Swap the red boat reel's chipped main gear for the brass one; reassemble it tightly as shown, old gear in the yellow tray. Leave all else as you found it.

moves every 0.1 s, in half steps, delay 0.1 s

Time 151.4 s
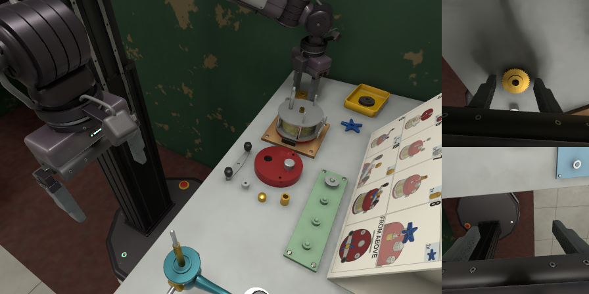C544 R456576315500600500448500415110e389506372 L560615430499600500547500411056e476528439

L498506499
L498502499
hold
L498498499500500500460
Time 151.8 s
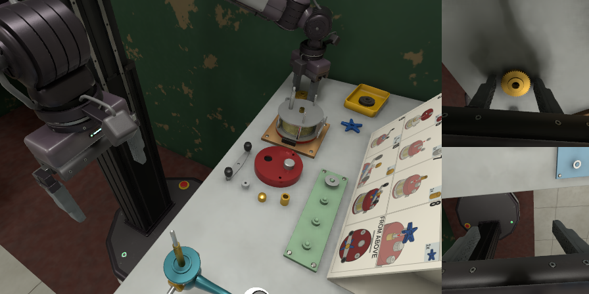C544 R456576315500600500448500415110e389506372 L559617430500600500547500411056e477528439

L498498499500500500460
L498498499500500500460
L498498499500500500460
L498498499500500500490
L498498499501500498490
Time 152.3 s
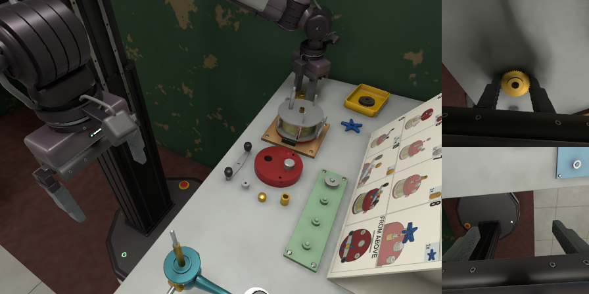C544 R456576315500600500448500415110e389506372 L559617430499600500547500411042e477528439

L499498502501500498490
L499498502
hold
hold
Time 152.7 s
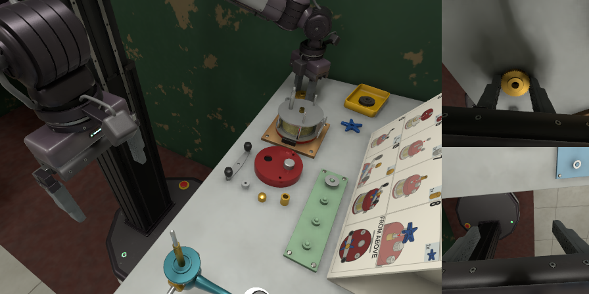C544 R456576315500600500448500415110e389506372 L560617430500600501547500411042e477528440

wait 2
L498480499500498500500
L496462499500494500500
L490450486500490500500
L483442471500490500500
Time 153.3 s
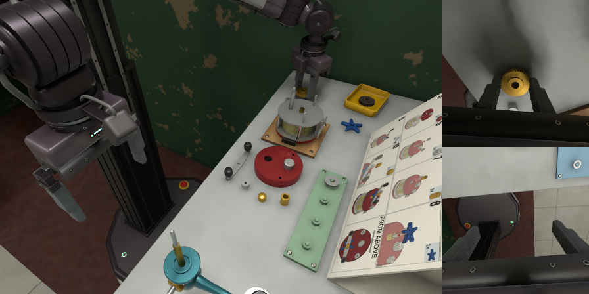C544 R456576315500600500448500415110e389506372 L559612430500600500549500413042e474527438

L474436453500490500500
L468432440500488500500
L463434430500488500500
L463438425499488502500
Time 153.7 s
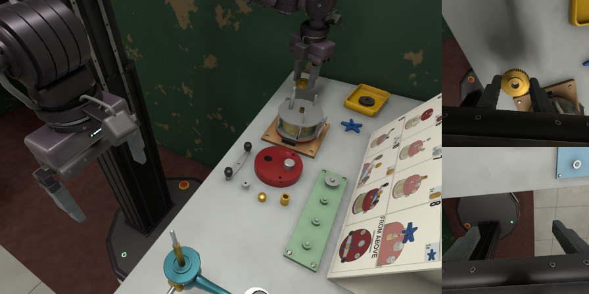C544 R456576315500600500448500415110e389506372 L555599420500600500556500417042e468526438

L463440425499488502500
L463444425500488500500
L462452427500488500500
L466462433497490501500
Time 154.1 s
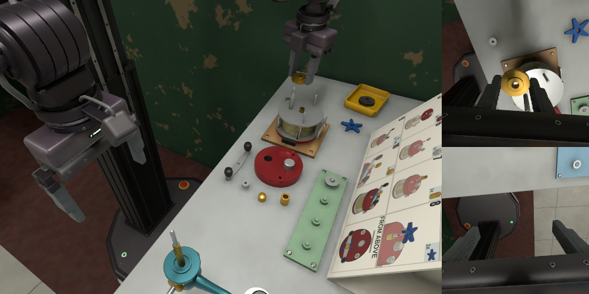C544 R456576314500600500448500415110e389506372 L547586403500600501563500423042e466525444

L476478449497492501500
L483494469500492500500
L490500486
hold
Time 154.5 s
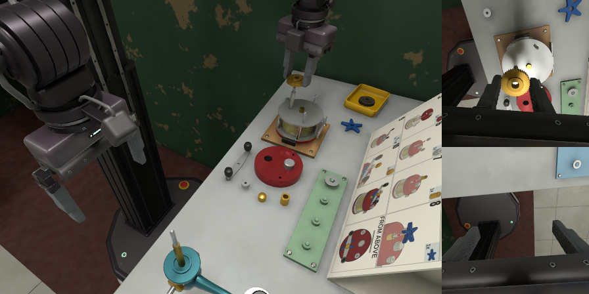C544 R456576314500600500448500415110e389506372 L541581392500600500569500427042e470525448

hold
hold
hold
L499500502
hold
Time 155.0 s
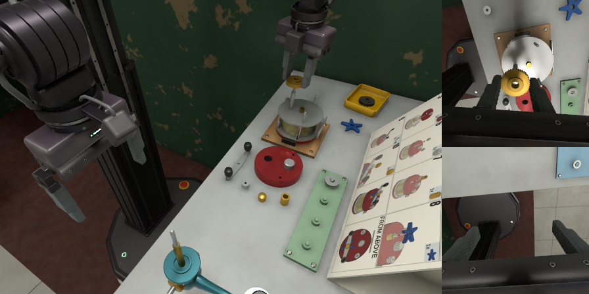C544 R456576314500600500448500415110e389506372 L541581391500600500569500428042e470525448

hold
hold
L499512502
L499524502
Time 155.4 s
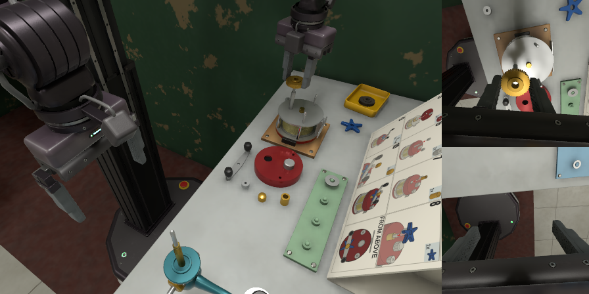C544 R456576314500600500448500415110e389506372 L541582391500600500569500428042e470525448

L498522499
L498514499500506500500
L500508500498532499500
L499506502498560499500
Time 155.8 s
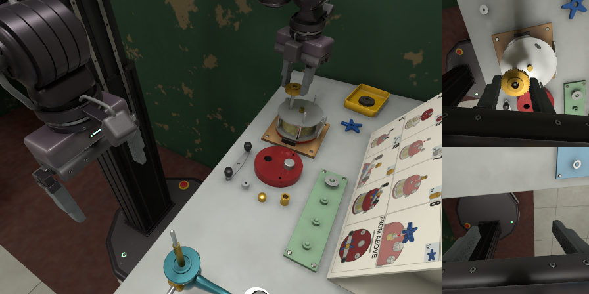C544 R456576314500600500448500415110e389506372 L541586391500600500565500424042e470525447

L497506501500572500500
L497506501500574500500
L497506501500576500500
L497508501500570500500
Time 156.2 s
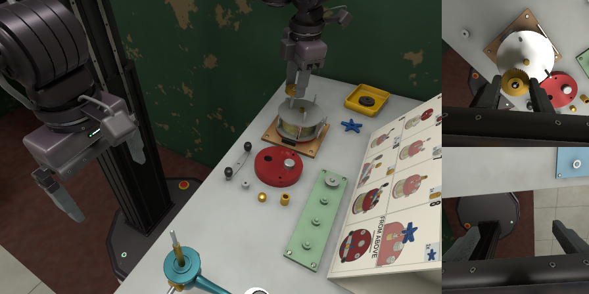C544 R456576314500600500448500415110e389506372 L541587391500600500516500401041e469525446

L499508502500542500500
L499500502500514500500
hold
hold
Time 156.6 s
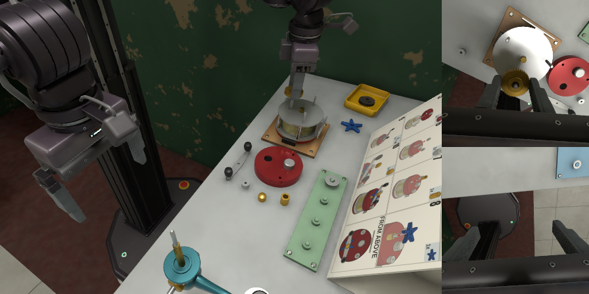C544 R456576314500600500448500415110e389506372 L541588391500600500489500401041e469526445

L499516502
L500534500
L500538500
L499534502
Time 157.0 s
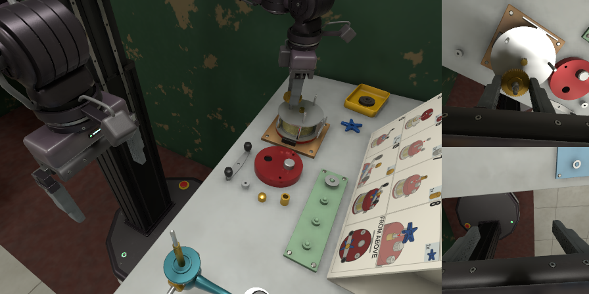C544 R456576314500600500448500415110e389506372 L541593391500600500489500401041e470526446

L499526502
L500518500
L500510500
L499506502500500500511
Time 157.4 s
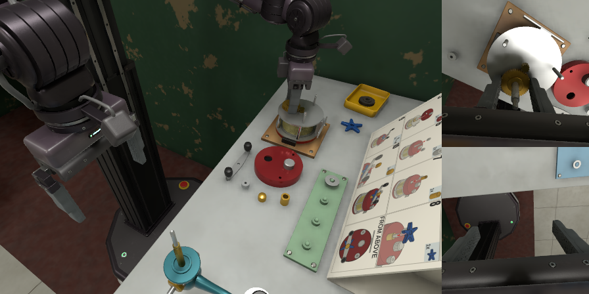C544 R456576314500600500448500415110e389506372 L541599391500600500489500401041e472526447

hold
hold
hold
hold
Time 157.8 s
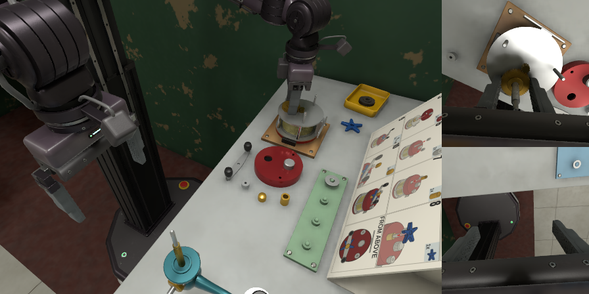C544 R456576314500600500448500415110e389506372 L541599391500600500489500401043e472526447

hold
hold
L498500499
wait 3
L499484502500504500500
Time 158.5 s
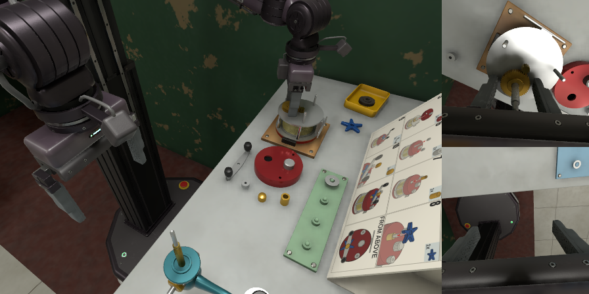C544 R456576314500600500448500415110e389506372 L541599391500600500489500401052e473526447

L499468502500506500500
L497458501500510500500
L497454501501512498500
L498452499500512500500
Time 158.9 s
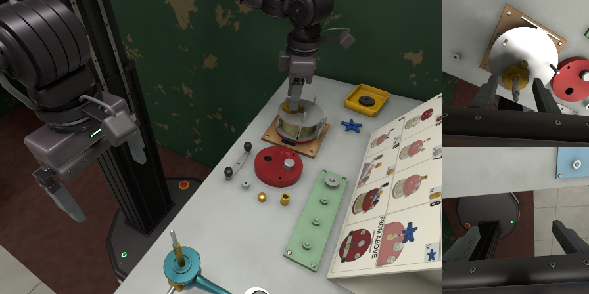C544 R456576314500600500448500415110e389506372 L541592391500600500483500401052e470526446

L498452499500512500500
L500452500500512500500e489500477
L501456498500512500491e493502472
L507474473500512500500
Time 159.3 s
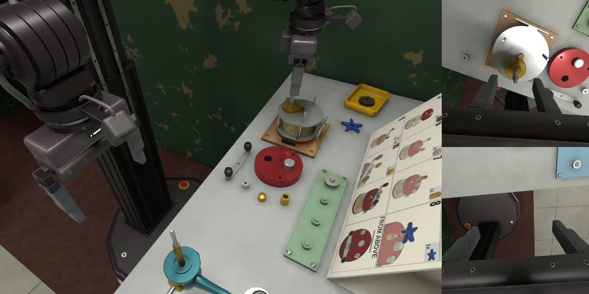C544 R456576314500600500448500415110e389506372 L541583391500600500475500403052e468525443

L515496446502512501500
L524520426502512501500
L528538414500512500500
L527546412498512499500
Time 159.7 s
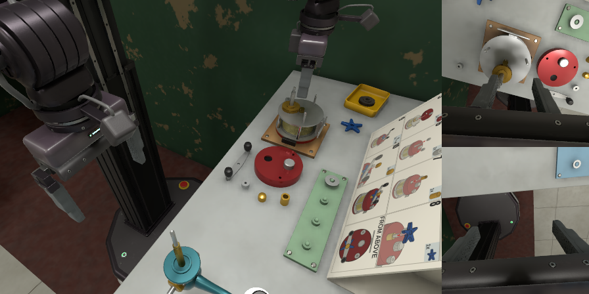C544 R456576314500600500448500415110e389506372 L545583378500600501465501406043e481529436

L526548414498512499500
L526550414498512499500
L524550415498512499500
L522548419498512499500
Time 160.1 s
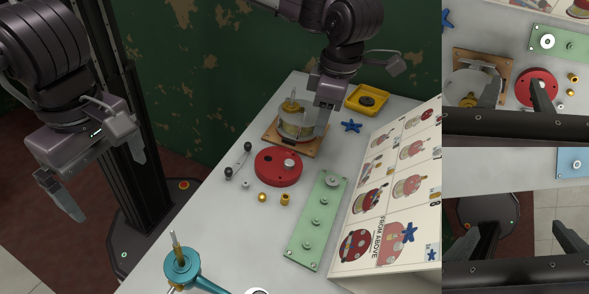C544 R456576314500600500448500415110e389506372 L551594358500600501456501410043e498528425

L521546429498512499500
L514536448498510499500
L507524468496508499500
L502510488
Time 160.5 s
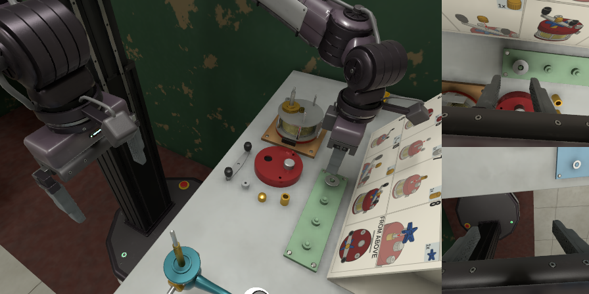C544 R456576314500600500448500415110e389506373 L555603345500600501449501414043e507525417

L499502497
hold
L497498501500500500500
hold
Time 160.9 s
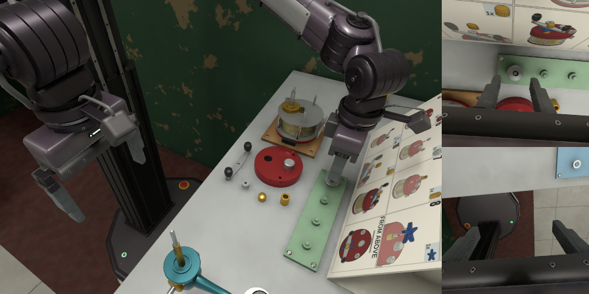C544 R456576314500600500448500415110e389506373 L556604344500600500448500415043e508524415

L500502500
L499516502
L499530502
L499534502
